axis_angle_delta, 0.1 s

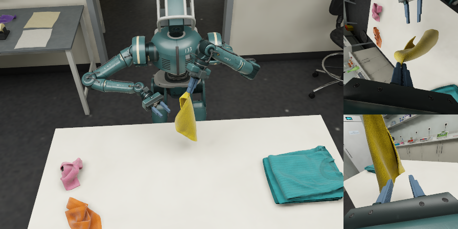R 416 -84 1026, 75 63 -18, 64 -77 0, 43. L 479 47 1230, 40 -40 -83, -31 79 -53, 3. Base. Camera 1670 -32 2281, -70 -1 -71, 3 100 -4

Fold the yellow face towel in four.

right position: 1.0 1.2 -0.2; rotation: -0.14 0.04 -0.99 2.0
left position: 0.0 0.0 0.0; rotation: -0.59 0.42 0.69 0.1; gripper: 0.1
